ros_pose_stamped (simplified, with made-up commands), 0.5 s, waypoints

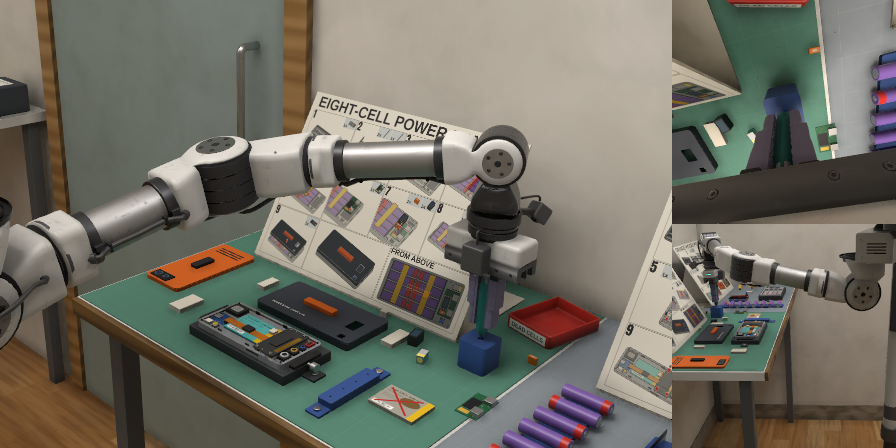R 853 -175 926, 0 -1 -100, 26 -96 1, 14. Base. Camera 132 -912 1466, 51 77 -38, 84 -53 3
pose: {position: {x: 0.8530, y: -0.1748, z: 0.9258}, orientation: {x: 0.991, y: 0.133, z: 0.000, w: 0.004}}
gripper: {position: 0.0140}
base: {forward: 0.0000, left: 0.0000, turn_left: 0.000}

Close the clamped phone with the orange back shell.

pose: {position: {x: 0.8531, y: -0.1749, z: 0.9248}, orientation: {x: 0.991, y: 0.133, z: -0.001, w: 0.003}}
gripper: {position: 0.0350}
base: {forward: 0.0001, left: 0.0000, turn_left: 0.000}
